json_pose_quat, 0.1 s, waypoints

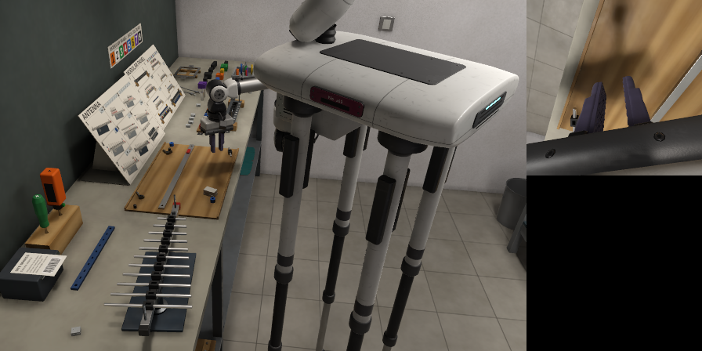R 601 -16 119, 0 1 -100, 27 96 1, 22. Base. Camera -476 970 917, 55 -64 -53, -74 -67 4
{"arm": {"position": [0.601, -0.016, 0.119], "rotation": [0.000, 0.137, 0.991, 0.006], "gripper": 0.022}, "base": [0.000, 0.000, 0.000]}

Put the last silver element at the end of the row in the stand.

{"arm": {"position": [0.641, -0.086, 0.102], "rotation": [0.003, 0.240, 0.971, 0.005]}}
